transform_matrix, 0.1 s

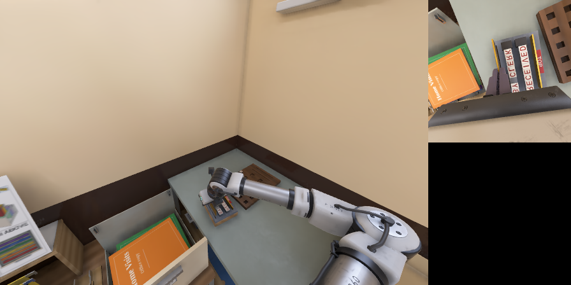R 649 199 887, 27 31 -91, 75 -66 0, 2. Base. Camera 255 32 1430, 82 30 -49, 35 -94 0
matrix: 0.606 0.749 0.267 0.649 0.684 -0.662 0.306 0.199 0.407 -0.003 -0.914 0.887; gripper: 0.002
base: 0.000 0.000 0.000

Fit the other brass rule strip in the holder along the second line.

matrix: 0.606 0.749 0.268 0.650 0.684 -0.662 0.307 0.200 0.407 -0.003 -0.913 0.884; gripper: 0.000
